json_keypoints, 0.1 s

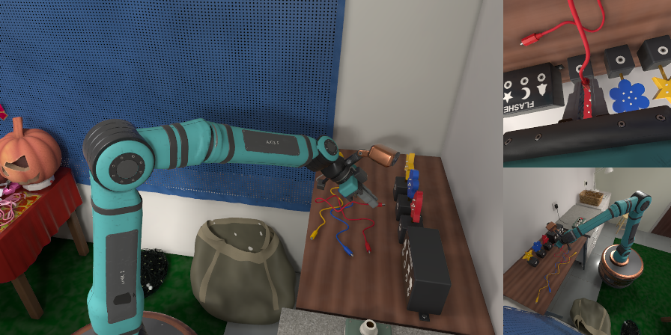R 823 115 116, 67 -28 -68, 40 92 2, 12. Base. Camera 287 -709 873, 18 81 -56, 97 -23 -3
{"arm": {"points": [742.0, 148.6, 197.7, 816.5, 100.5, 115.4, 829.0, 129.5, 115.9]}, "base": [0.0, 0.0, 0.000]}

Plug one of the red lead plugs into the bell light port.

{"arm": {"points": [742.3, 138.1, 191.1, 815.8, 90.5, 108.5, 824.9, 108.9, 108.5]}, "base": [-0.1, -0.1, 0.000]}
